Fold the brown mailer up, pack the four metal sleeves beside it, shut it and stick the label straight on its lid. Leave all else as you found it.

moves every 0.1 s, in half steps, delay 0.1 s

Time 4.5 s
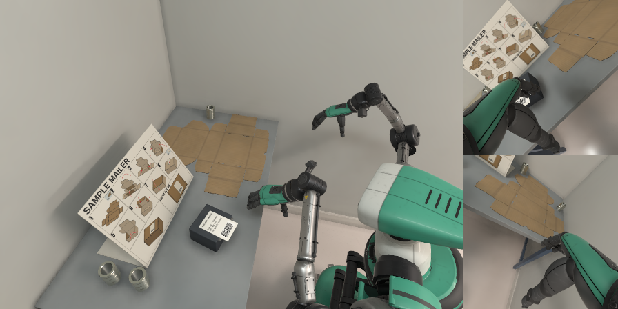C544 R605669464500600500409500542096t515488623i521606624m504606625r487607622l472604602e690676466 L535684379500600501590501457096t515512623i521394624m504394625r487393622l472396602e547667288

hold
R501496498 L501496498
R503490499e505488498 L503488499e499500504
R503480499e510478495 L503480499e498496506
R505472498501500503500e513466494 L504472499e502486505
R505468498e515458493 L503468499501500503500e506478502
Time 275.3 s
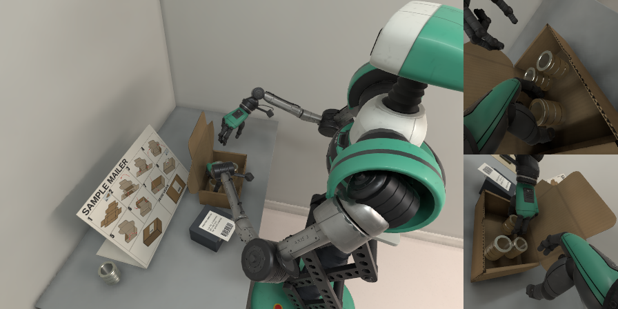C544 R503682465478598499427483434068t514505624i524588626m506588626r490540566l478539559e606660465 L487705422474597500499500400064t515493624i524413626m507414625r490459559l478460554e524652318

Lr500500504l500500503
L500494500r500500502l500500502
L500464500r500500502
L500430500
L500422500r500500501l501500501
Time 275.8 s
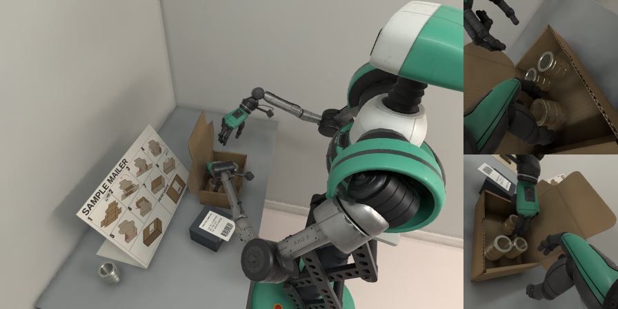C544 R503682465478598499427483434068t514505624i524588626m506588626r490540566l478539559e606660465 L487700422474597500499500400068t515495624i524412626m507412625r490460565l478460558e522651318

L502436494501498498500
L510454470501494485500
L516464440501490473500l500501501
L518476415500484468500
L517484402502480469500
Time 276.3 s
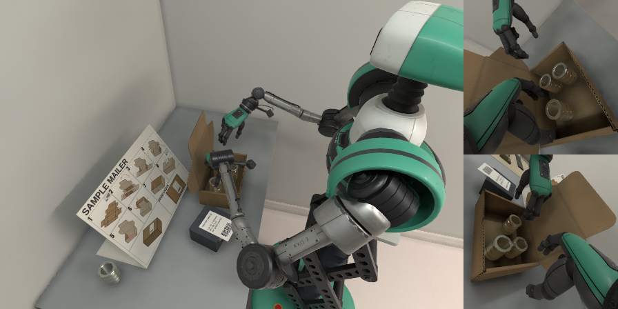C544 R503682465478598499427482434068t514505624i524588626m506588626r490540566l478539559e606660466 L489686415483599500503501400068t515495624i523412626m507412625r490460566l479460559e521648312

L501490399501478477500
L484496399500474487500
L471500399500470494500
L464500397499468497500
L459500397498468499500
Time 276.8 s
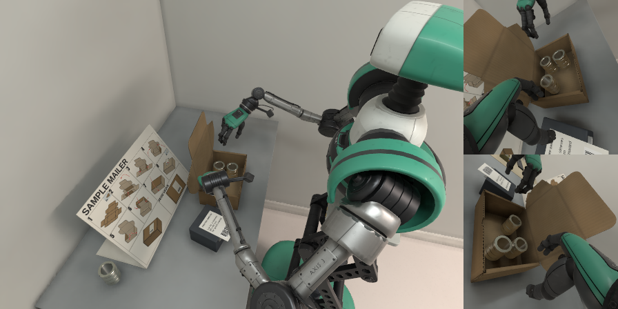C544 R503682465478598499427482434068t514505624i524588626m506588626r490540566l478539559e606660465 L487684386500600500528500404068t515495624i523412626m507412625r490460566l478461560e529639284

L457500397500468500500
L452500399500468500500
L450500400498470499500
L445500403498472499500
L439500405500472500500
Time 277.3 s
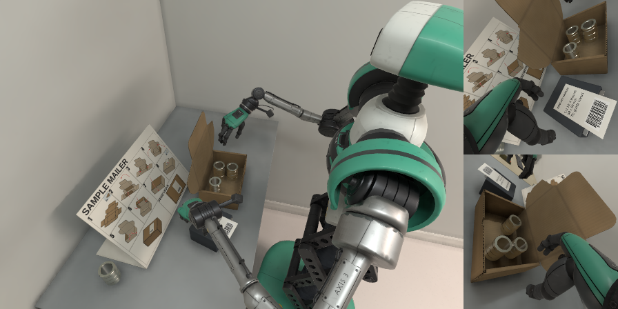C544 R503682465478597499427482434068t514505624i524588626m506588626r490540566l478539559e606660465 L476684362500600500552500415068t515495624i523412626m507412625r490460566l478461560e534627271

L436500410499472502500
L432500415497472501500
L427500422498472499500
L423500429500470500500
L414498443499470502500
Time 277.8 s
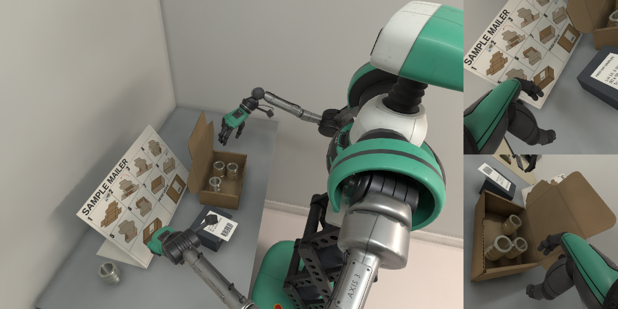C544 R503682465478598499427482434068t514505624i524588626m506588626r490540566l478539559e606660465 L458684338500600500572500431068t515495624i523412626m507412625r490460566l478461560e536618266

L403500456499470502500
L398502476497470501500
L399506493497470501500
L397512505499472502500
L396518513499474502500
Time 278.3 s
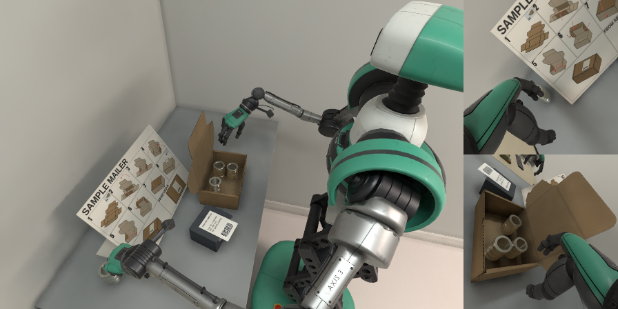C544 R503682465478598499427483434068t514505624i524588626m506588626r490540566l478539559e606660465 L429685328501600501590500456068t515495624i523412626m507412625r490460566l478461560e525632283

L397522524497476501500
L402522532497478503500
L435514529497486503500
L474504514
hold
